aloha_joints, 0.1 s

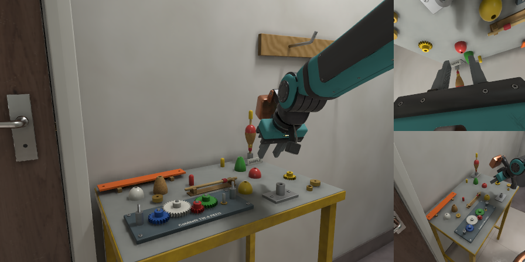R joints -12 -13 124 4 29 -5, 627 133 98, 61 17 -77, -26 97 1, 36. Camera -78 287 289, 98 7 -17, 6 -100 -2
[-0.217, -0.226, 2.169, 0.069, 0.510, -0.090, 0.33]

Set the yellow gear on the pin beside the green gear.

[-0.114, -0.169, 2.132, 0.124, 0.498, -0.185, 0.33]
